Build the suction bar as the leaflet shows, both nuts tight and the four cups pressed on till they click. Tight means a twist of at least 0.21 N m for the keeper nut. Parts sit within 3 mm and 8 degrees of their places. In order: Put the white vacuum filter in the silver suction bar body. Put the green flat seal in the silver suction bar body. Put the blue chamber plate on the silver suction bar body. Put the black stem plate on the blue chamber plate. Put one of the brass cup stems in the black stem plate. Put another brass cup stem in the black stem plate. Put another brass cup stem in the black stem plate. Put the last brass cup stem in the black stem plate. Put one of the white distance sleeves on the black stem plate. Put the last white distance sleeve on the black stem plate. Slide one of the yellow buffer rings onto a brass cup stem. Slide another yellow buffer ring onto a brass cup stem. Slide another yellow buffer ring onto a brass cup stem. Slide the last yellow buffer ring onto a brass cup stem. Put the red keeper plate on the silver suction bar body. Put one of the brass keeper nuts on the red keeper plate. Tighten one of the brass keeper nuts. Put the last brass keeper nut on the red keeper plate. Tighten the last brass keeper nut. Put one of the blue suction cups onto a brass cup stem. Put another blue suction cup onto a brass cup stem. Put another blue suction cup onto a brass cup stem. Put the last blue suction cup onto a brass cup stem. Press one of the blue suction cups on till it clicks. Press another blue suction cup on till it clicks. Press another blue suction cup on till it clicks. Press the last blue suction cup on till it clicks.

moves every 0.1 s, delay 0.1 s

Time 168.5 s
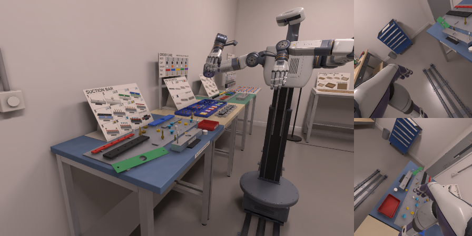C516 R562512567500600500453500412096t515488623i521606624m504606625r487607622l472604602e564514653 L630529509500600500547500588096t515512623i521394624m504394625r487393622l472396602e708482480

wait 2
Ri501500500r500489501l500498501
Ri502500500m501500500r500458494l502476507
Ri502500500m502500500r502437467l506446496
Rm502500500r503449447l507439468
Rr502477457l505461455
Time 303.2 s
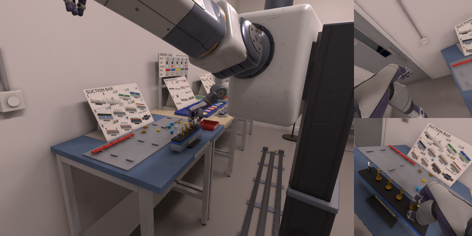C516 R523582497489597478402493519003t515535624i515561626m507545562r490543556l478542551e631515520 L455470376500600500598500482096t515512623i521394624m504394625r487393622l472396602e470466302

hold
Rt501504499i501495499
Rt500499500i500499500
Rt500498500i500502500
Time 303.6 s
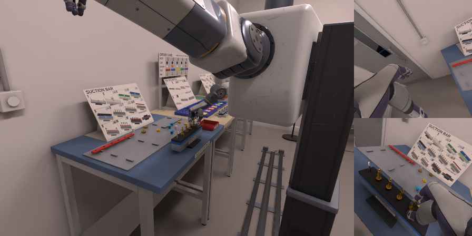C516 R524582497489597478402493519003t515534624i516561626m507545562r490543556l478542551e631515520 L455470376500600500598500482096t515512623i521394624m504394625r487393622l472396602e470466302

Rt500496500i500504500
Rt500493500i499506500m500500502r500499502l500499501
Rm500497504r500497503l500499504
Ri500502500m500499507r500498506l500499503
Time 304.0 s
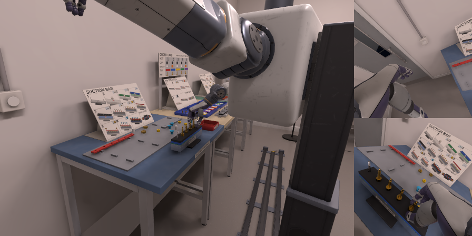C516 R523582497489597478402493519011t515529624i515566626m507545563r490542557l478541552e631515520 L455469376500600500598500482096t515512623i521394624m504394625r487393622l472396602e470466302

Rm500500504r500499504l501499505
Rt500498500m500500503r500500503l500500503
Rm500501504r500500502l500500503
Rr500500502l500500502
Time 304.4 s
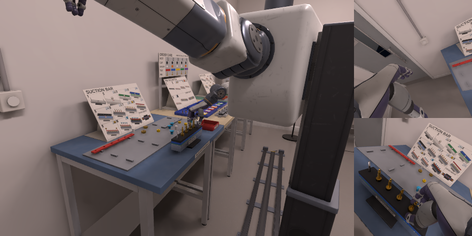C516 R523582497489597478402493519013t515527624i515567626m507543569r490540562l478540557e631515520 L455470376500600500598500482096t515512623i521394624m504394625r487393622l472396602e470466302

Rm500501504r500500502
Rr500500502
Rr500500502l500499501
hold
R500499500
R500490500t500500501l501500500
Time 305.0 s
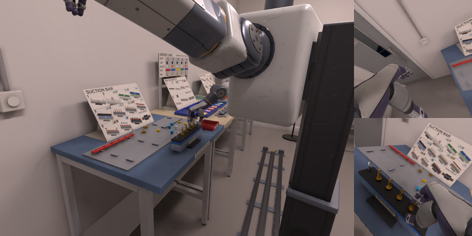C516 R523582497489597478402493519014t515526624i515567626m507544574r490540565l478539559e631515520 L455470376500600500598500482096t515512623i521394624m504394625r487393622l472396602e470466302

R499479500t500501500
R497469503
R494467507501499500500t500499499i500501499
R488479515503494499500
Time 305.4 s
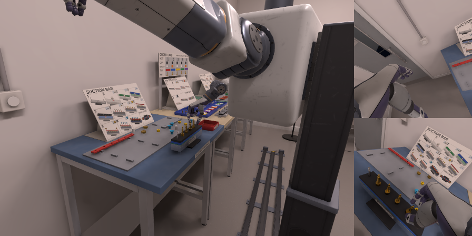C516 R523574498489597478402493519014t515527625i515567626m507544574r490540566l479539559e632512520 L455470376500600500598500482096t515512623i521394624m504394625r487393622l472396602e470466302

R481496523506489498500t500499500
R475512531507486498500
R472520534508485498500
R472524535508485498500
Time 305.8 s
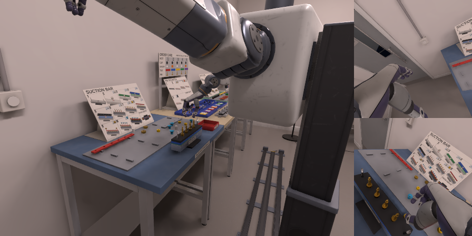C516 R516571506493598484400494506016t515525624i515568625m507544574r490540566l479539559e625512523 L455469376500600500598500482096t515512623i521394624m504394625r487393622l472396602e470466302

R472524535508486498500e462511505
R473524535508486498500
R474523532508487498500
R480521525506489499500
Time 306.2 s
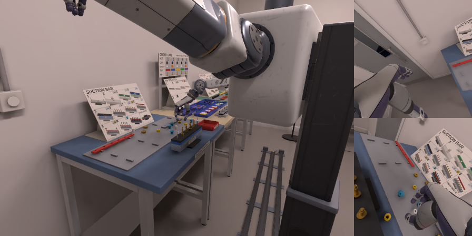C516 R505581520499600493401498486015t515526624i515568625m507544574r490540566l479539559e609517524 L455470376500600500598500482096t515512623i521394624m504394625r487393622l472396602e470466302

R487518517505493500500
R495511508503497500500
R498504502
hold
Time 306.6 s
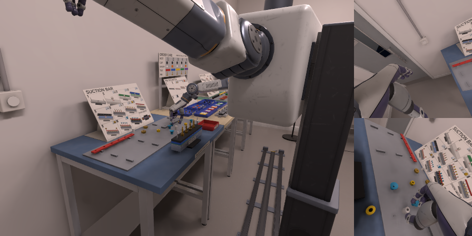C516 R499588528500600499403500475015t515526624i515568625m507544574r490540566l479539559e600522523 L455470376500600500598500482096t515512623i521394624m504394625r487393622l472396602e470466302

hold
R500500500
R500503500
R501509500
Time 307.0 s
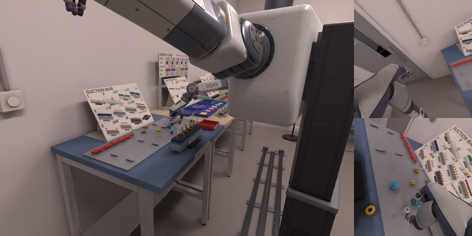C516 R499588528500600500403500475015t515526624i515568625m507544574r490540566l479539559e600522523 L455470376500600500598500482096t515512623i521394624m504394625r487393622l472396602e470466302

R501513500
R500515500
R500511500
R500506499
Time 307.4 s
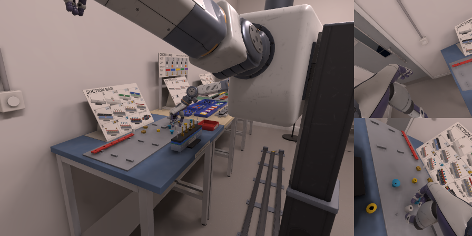C516 R499593528500600500403500475015t515526624i515568625m507544574r490540566l479539559e599524522 L455469376500600500598500482096t515512623i521394624m504394625r487393622l472396602e470466302

hold
hold
Rt500505500i500497500
hold
hold
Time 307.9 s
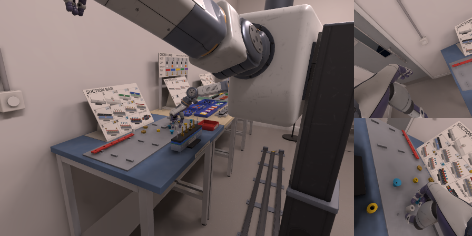C516 R499594528500600500403500475014t515526624i515568625m507544574r490540566l479539559e599524522 L455469376500600500598500482096t515512623i521394624m504394625r487393622l472396602e470466302

Rt500504500i500497500
Ri500497500
Rt500504500i500497500
Rt500504500i500497500
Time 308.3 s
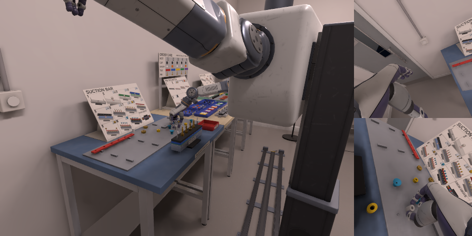C516 R499594528500600500403500475006t515532624i516564625m507544574r490540566l479539559e599524522 L455470376500600500598500482096t515512623i521394624m504394625r487393622l472396602e470466302

Rt500504500i500497500
Rt500502500i500498500
Rt500503499i500497499
Rt501507497i501493497m500500497r500500497l500500498
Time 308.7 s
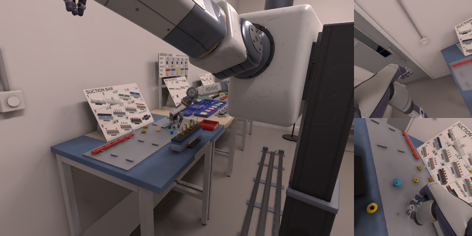C516 R499594528500600500403500475003t515535625i515562625m507544574r490540566l479539559e599524522 L455470376500600500598500482096t515512623i521394624m504394625r487393622l472396602e470466302

Rt501508497
Ri501493498m500500497r500500497l501500497
Rm500500497r500500497
Rm500500497l501501498
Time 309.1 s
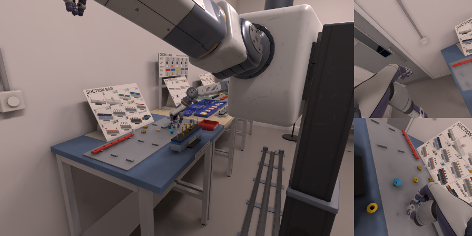C516 R499594528500600500403500475002t515536624i516561625m507544571r490540562l479539557e599524522 L455470376500600500598500482096t515512623i521394624m504394625r487393622l472396602e470466302

Rm500500497r500500497l500500498
hold
R500498500m500500497r500500497l500500498
R500490498
R500481493500502500500
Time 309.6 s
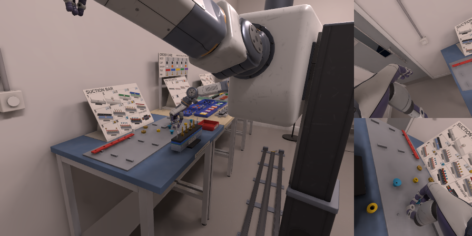C516 R499594528500600500403500475002t515536624i516561625m507544567r491540559l479539554e599524522 L455470376500600500598500482096t515512623i521394624m504394625r487393622l472396602e470466302

R500477478500506500500t500507498m500500497r499501499l500501498
R501478462500511500500
R501479452500514500500
R500479450500515500500m499501499r500501499l500501499
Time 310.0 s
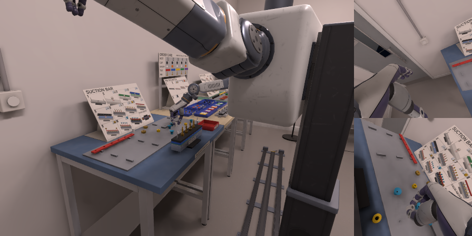C516 R499586520500600500402500482002t515536624i516561625m507544563r490541557l479541552e603521524 L455470376500600500598500482096t515512623i521394624m504394625r487393622l472396602e470466302

R500480450500516500500
R500481450499516500500e493503499
R500480450499516500500t501507498r500502499
R500480449500515500500
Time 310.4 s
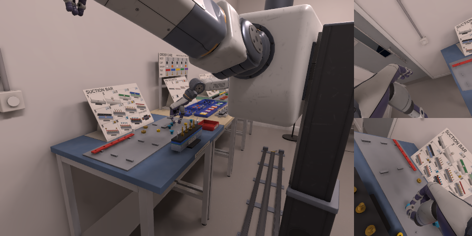C516 R500577500500600500400500504002t515536624i516561625m506545562r490542556l478541551e603521524 L455469376500600500598500482096t515512623i521394624m504394625r487393622l472396602e470466302

R501480449500515500500
R501481450500515499500
R500481451499515499500
R500481451500515499500
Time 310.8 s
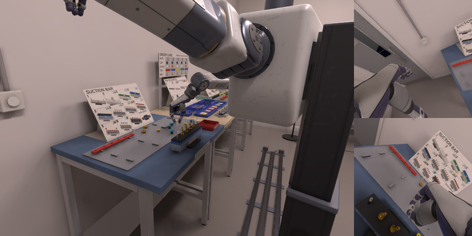C516 R501569480500600500403500525002t515536624i516561625m506545562r490543556l478542551e593525521 L455469376500600500598500482096t515512623i521394624m504394625r487393622l472396602e470466302

R500484451500516500500e448513482
R501490455500514500500e451513479
R500505470500509499500e469513483
R501517485e489512489
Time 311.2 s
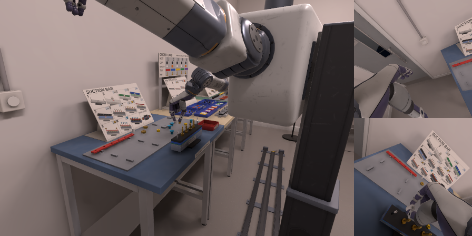C516 R501563461499600500410499544002t515536624i516561625m506545562r490543556l478542551e575531515 L455469376500600500598500482096t515512623i521394624m504394625r487393622l472396602e470466302

R501516496
R501507500
hold
hold
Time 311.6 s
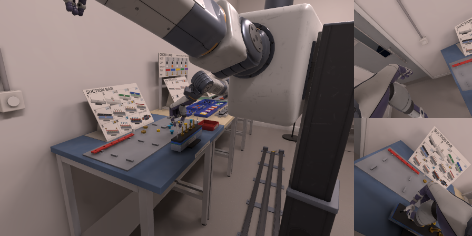C516 R502568457500600500412500547002t515536624i516561625m506545562r490543556l478542551e572534511 L455469376500600500598500482096t515512623i521394624m504394625r487393622l472396602e470466302

hold
hold
R500501500
R500503499501500502500
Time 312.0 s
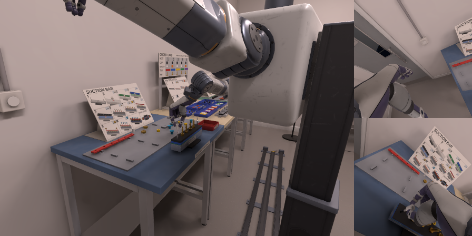C516 R502568457500600500412500547002t515536624i516561625m506545562r490543556l478542551e572534512 L455470376500600500598500482096t515512623i521394624m504394625r487393622l472396602e470466302

R500505498502500503500
R500505498
R500505499
R500505500
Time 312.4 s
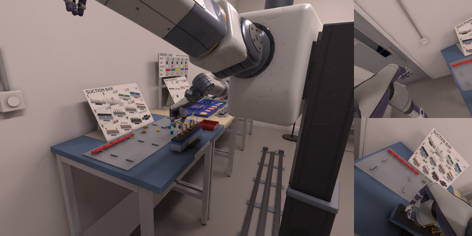C516 R502569456498600502412497547002t515536624i516561625m506545562r490543556l478542551e573535511 L455470376500600500598500482096t515512623i521394624m504394625r487393622l472396602e470466302

R500506501
R500506501
R500506500
R500506500
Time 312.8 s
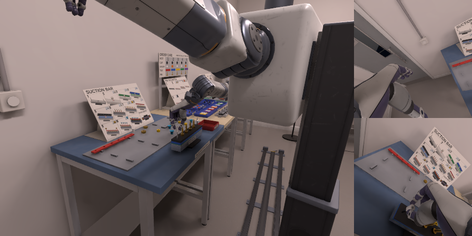C516 R501571456498600502412497547002t515536624i516561625m506545562r490543556l478542551e573536511 L455470376500600500598500482096t515512623i521394624m504394625r487393622l472396602e470466302

R500506500
R500504500
R500503499
hold
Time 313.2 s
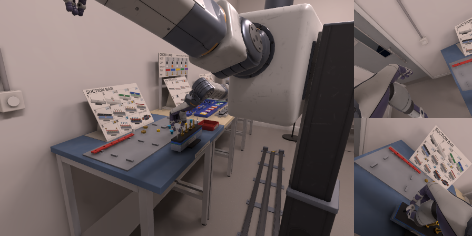C516 R502574456498600502412497547002t515536624i516561625m506545562r490543556l478542551e574537511 L455470376500600500598500482096t515512623i521394624m504394625r487393622l472396602e470466302

R501501500t502507498
R500501501
hold
R499501500
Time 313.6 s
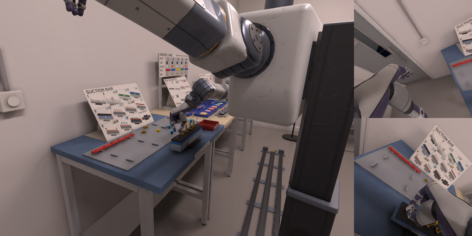C516 R502574456498600502412497547003t515536624i516561625m506545562r490543556l478542551e575537511 L455470376500600500598500482096t515512623i521394624m504394625r487393622l472396602e470466302

hold
R500501499
hold
hold
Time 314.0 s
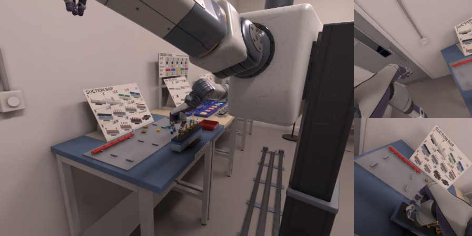C516 R502574456498600502412497547003t515536624i516561625m506545562r490543556l478542551e574537510 L455469376500600500598500482096t515512623i521394624m504394625r487393622l472396602e470466302

hold
R500507501498500501500
R501514501497500501500
R501515501
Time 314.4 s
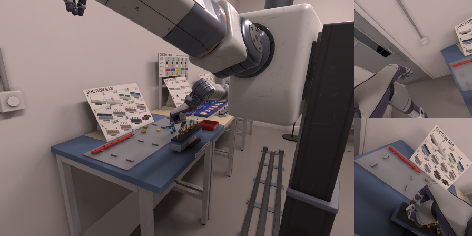C516 R501575456497600501412497547003t515536624i516561625m506545562r490543556l478542551e575538510 L455470376500600500598500482096t515512623i521394624m504394625r487393622l472396602e470466302

R500511500499500501500
R500507500
R500503500e500498502
hold
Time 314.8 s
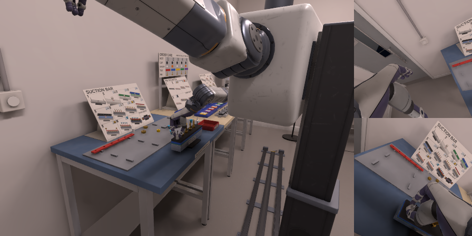C516 R502580456496600499412497547003t515536624i516561625m506545562r490543556l478542551e578540510 L455470376500600500598500482096t515512623i521394624m504394625r487393622l472396602e470466302

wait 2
Rt501504499i501496499
Rt500501500i500500501
Rt500498500i500502500
Rt500496500i500504500
Rt500496500
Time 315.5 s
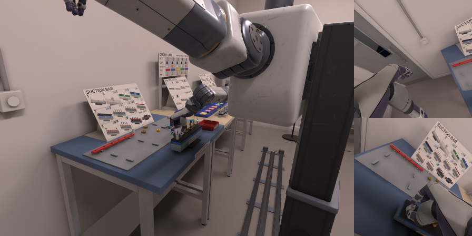C516 R502580457496600499412497547004t515535624i516563626m506545562r490543556l478542551e578539511 L455469376500600500598500482096t515512623i521394624m504394625r487393622l472396602e470466302

Rt500495500m500500501r500499501l500500501
Rt500496500m500499505r500498504l500499504
Rt500497500i499500500m500499506l501497504
Rt500498500i499500500m500499508r500499506l501498505
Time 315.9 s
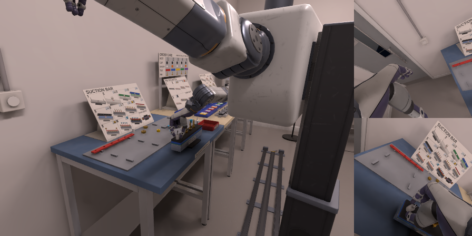C516 R502580457496600499412497547011t515529624i516566625m506545564r490542557l478541552e578539511 L455470376500600500598500482096t515512623i521394624m504394625r487393622l472396602e470466302

Rm500500504l500500503
Rm500501503r500500504l500500503
Rm500500502
Rm500500502r500500502l500500502
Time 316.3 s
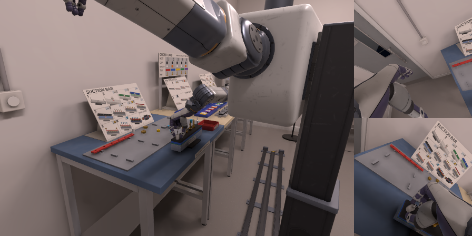C516 R502580457496600499412497547012t515528624i515566625m506544571r490541564l478539558e578539511 L455470376500600500598500482096t515512623i521394624m504394625r487393622l472396602e470466302

R500498500m500500502
R500489500i500501500m500500502r500499501
R498477501t500498500i500502500r500499501l501500501
R491469508
R482469516m500500501
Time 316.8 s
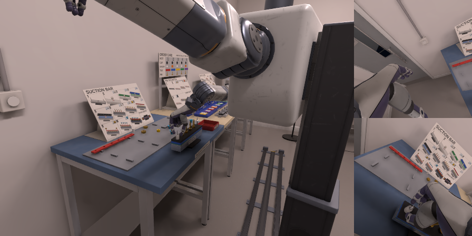C516 R501576457496600499412497547013t515527624i515567625m506544573r490540566l478539559e577538511 L455469376500600500598500482096t515512623i521394624m504394625r487393622l472396602e470466302

R471483526500500499500
R464500533e494487505
R460511537500500499500e493490503
R460512537e491493500
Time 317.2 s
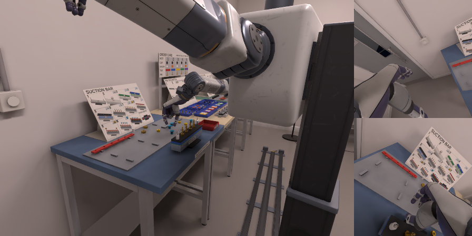C516 R491569466497600499412498547015t515526624i515568625m506544574r490540566l479539560e573532513 L455469376500600500598500482096t515512623i521394624m504394625r487393622l472396602e470466302

R459513536e488496497
R459513537501500500500e486496496
R459514537e483497494
R460513537e481497492
